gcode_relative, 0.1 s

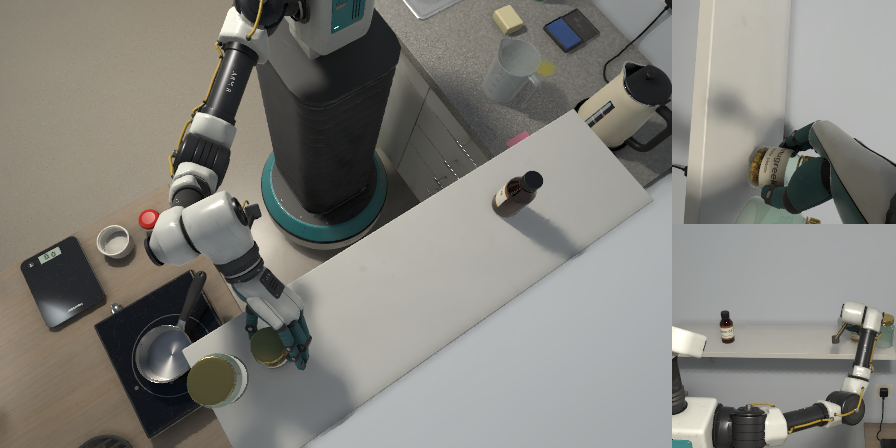R 583 -492 58, 45 -53 -72, 76 65 0, 52, tips 22 19 126, 22 86 129, 3 86 127, -13 107 122, -28 104 102. Camera 661 -453 817, -23 19 -95, 54 84 4

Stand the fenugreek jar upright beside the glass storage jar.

G91 G1 X0.3 Y-1.8 Z-1.0 A0.0 B0.0 C0.0 S37.4
